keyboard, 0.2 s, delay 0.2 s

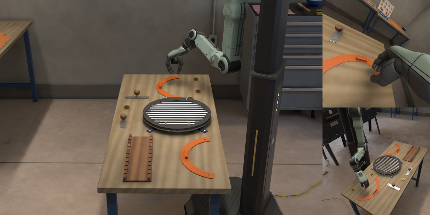R 78 1045 2545, 1 100 1, -91 0 42, 22, tips 19 36 149, 31 77 150, 8 77 150, -13 48 80. Base. Camera 1140, 0 45 89, 100 0 0

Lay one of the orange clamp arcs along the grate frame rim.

> a29 f5 s9 q8
